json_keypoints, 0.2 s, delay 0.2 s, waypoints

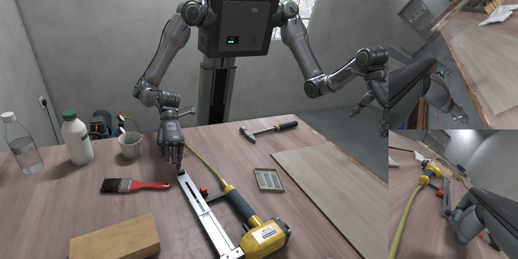R 648 -462 34, 33 -4 -94, 93 -12 34, 0, tips 25 52 95, 20 57 148, 7 52 88, -12 48 79, -26 46 71. L 729 265 154, 0 0 -100, -100 0 0, 114, tips 18 13 147, 25 -124 148, 5 -125 149, -15 -125 145, -33 -123 122. Camera 1205 -597 571, -79 27 -56, 29 95 4
{"right": {"points": [608.0, -457.0, 146.8, 638.7, -461.2, 30.4, 657.4, -463.6, 37.2], "thumb": [25.5, 52.4, 95.5], "index": [20.4, 56.9, 148.2], "middle": [7.4, 51.8, 88.4], "ring": [-11.8, 48.0, 79.1], "little": [-26.4, 45.6, 71.4]}, "left": {"points": [729.2, 265.1, 274.3, 661.8, 265.3, 154.5, 796.0, 265.4, 154.2], "thumb": [17.9, 12.6, 147.0], "index": [25.1, -124.1, 148.4], "middle": [4.7, -124.5, 149.1], "ring": [-14.9, -125.3, 144.6], "little": [-33.4, -123.0, 122.4]}}

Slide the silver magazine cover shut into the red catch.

{"right": {"points": [652.5, -451.0, 149.5, 683.3, -455.2, 33.2, 702.0, -457.6, 39.9], "thumb": [25.4, 52.3, 95.4], "index": [20.6, 56.8, 148.2], "middle": [7.3, 51.8, 88.9], "ring": [-11.6, 48.0, 78.7]}, "left": {"points": [728.9, 265.1, 274.5, 661.7, 265.2, 154.6, 795.9, 265.2, 154.4]}}
